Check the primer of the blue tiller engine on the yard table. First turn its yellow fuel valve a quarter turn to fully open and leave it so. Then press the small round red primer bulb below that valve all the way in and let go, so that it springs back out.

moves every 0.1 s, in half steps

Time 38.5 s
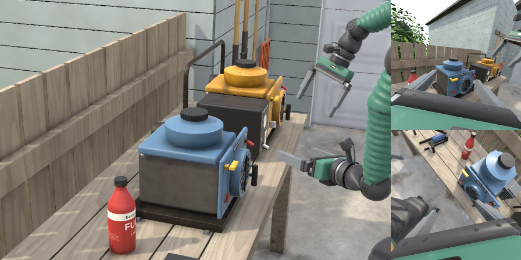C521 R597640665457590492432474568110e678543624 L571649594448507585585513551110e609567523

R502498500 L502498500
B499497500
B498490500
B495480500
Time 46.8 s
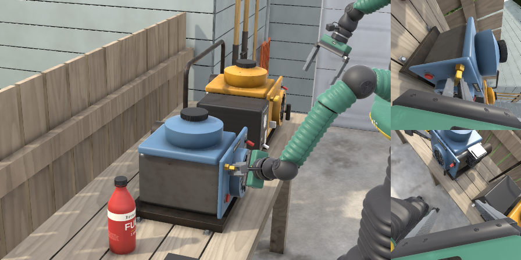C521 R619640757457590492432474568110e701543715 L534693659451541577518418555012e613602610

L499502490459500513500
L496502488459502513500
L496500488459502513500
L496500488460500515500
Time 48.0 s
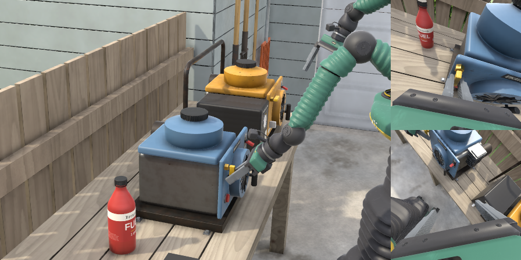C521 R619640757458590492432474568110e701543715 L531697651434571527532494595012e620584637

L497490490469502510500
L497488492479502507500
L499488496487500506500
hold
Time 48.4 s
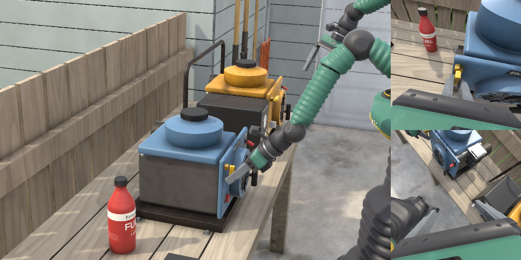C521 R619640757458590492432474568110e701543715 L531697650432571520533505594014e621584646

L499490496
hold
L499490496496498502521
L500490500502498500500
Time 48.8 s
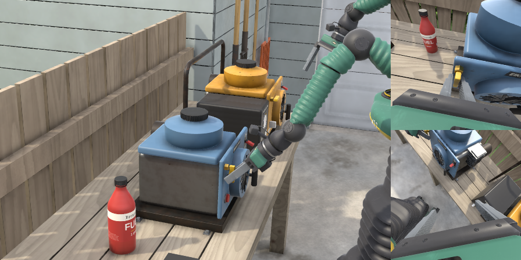C521 R620640757457590492432474568110e701543715 L530696650432571520532505595026e621584646

L508498503510500497500
L522514499508504499500
L536530495504508501500
L542554501502510502500
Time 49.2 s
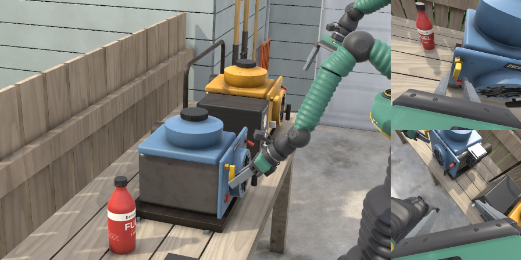C521 R620640757457590492432474568110e701543715 L535701650433570526536500593035e620585643

L541572509500512502500
L532570514501512504500
L520558516501510504500
L512542515500508502500
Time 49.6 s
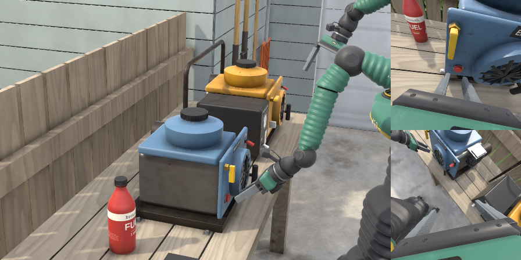C521 R620640757457590492432474568110e701543715 L541715653434569531543501590035e616596646

L509528511502506500500
L505512505
L504502499
hold
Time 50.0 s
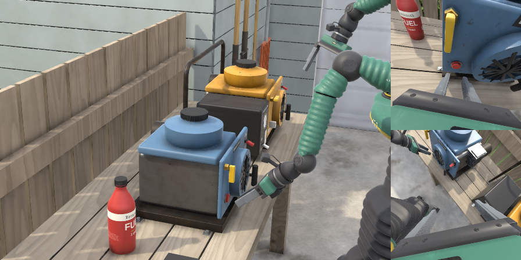C521 R620640757457590492432474568110e701543715 L542718654435568533545500589035e615600646

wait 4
L500496498
hold
hold
L502498498
hold
L496498501500500500465
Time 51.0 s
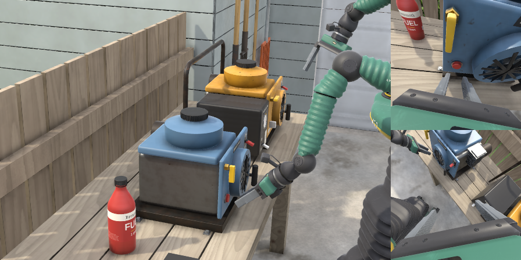C521 R620640757457590492432474568110e701543715 L541719654435568533545500589035e615600645

L485500506500500502500
L477500509
L475498509
L477496507
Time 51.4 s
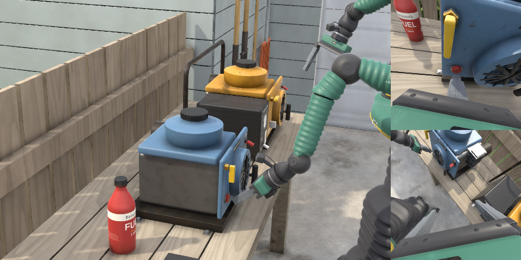C521 R620640757457590492432474568110e701543715 L537719656434568533545500589000e614602645

L481496507
L484496504
L486496504
L488496504
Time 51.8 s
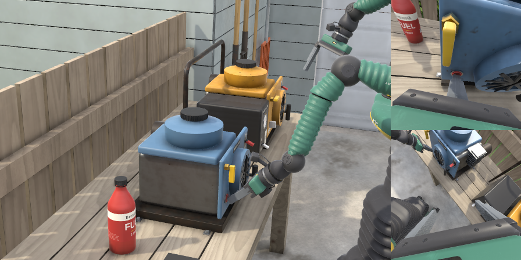C521 R620640757457590492432474568110e701543715 L534719657435568533545500589000e614604644

L488496504
hold
hold
L504496498
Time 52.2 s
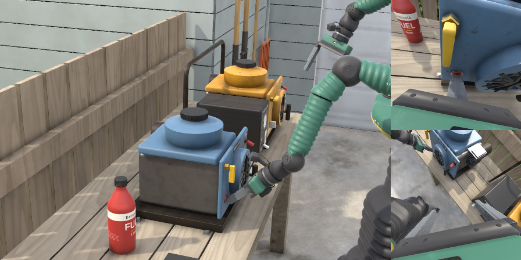C521 R620640757457590492432473568110e701543715 L534719657435568533545500589000e614604644

L519496493
L535496487
L543496486e506492513
L531496490
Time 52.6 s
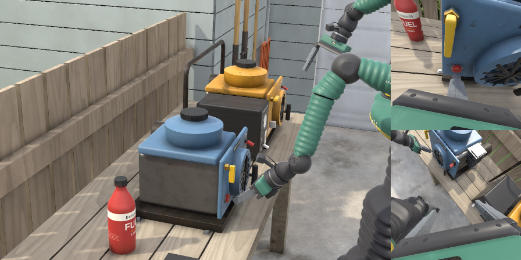C521 R619640757458590492432474568110e701543715 L539719655434568533545500589000e615602646

hold
hold
hold
hold
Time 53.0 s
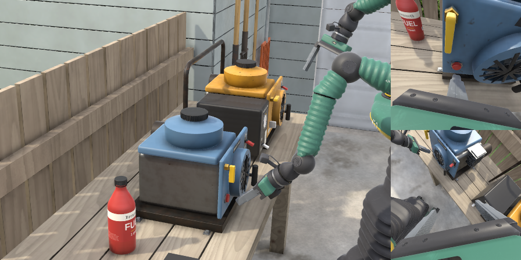C521 R620640757457590492432474568110e701543715 L540719655434568533545500589000e615602646

L518494486500504500540
L535490471500510500540
L540484452500514500540
L538482439500516500540
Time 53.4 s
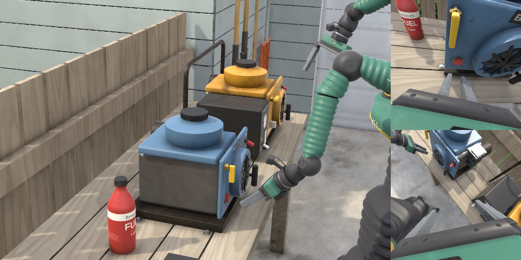C521 R620640757457590492432474568110e701543715 L546718649437568536550501586032e615599642

L528480438500516500540
L519484447500514500540
L511488460500510500540
L505490473500508500535
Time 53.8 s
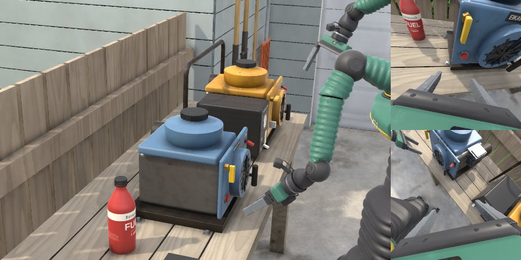C521 R620640757457590492432474568110e701543715 L550715638440568542558501581090e614597634

L502492486
hold
hold
hold
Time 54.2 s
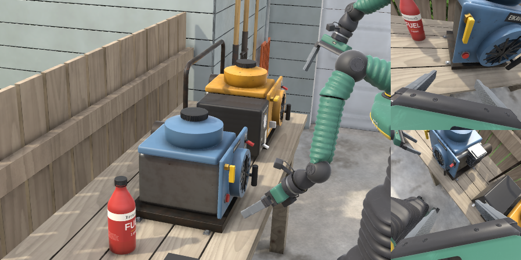C521 R620640757457590492432474568110e701543715 L551714636441568543560501580110e614597632

hold
hold
hold
hold
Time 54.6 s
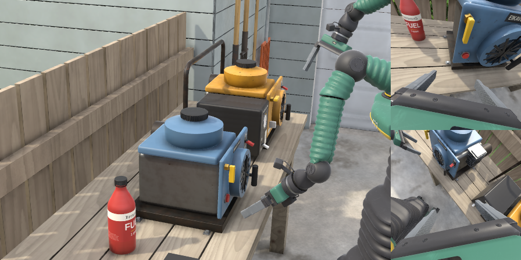C521 R620640757457590492432474568110e701543715 L550714636441568543560501580110e614597632

hold
hold
hold
hold
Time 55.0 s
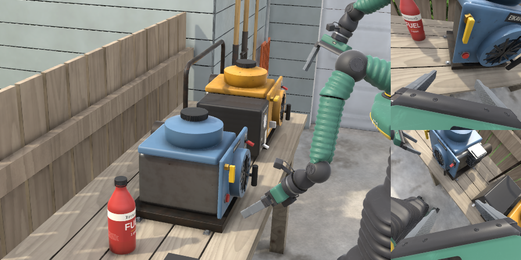C521 R620640757457590492432474568110e701543715 L550714636441568543560501580110e614597632

done
